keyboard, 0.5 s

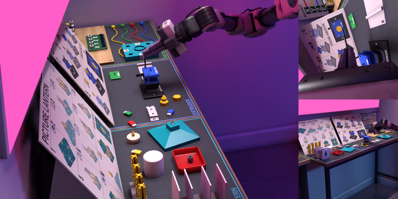R -50 650 1497, -87 49 7, 49 87 -3, 3. Camera 763, -3 48 88, 100 7 0

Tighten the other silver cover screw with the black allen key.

> a5 r15 s4 i1 q15 l4 x3
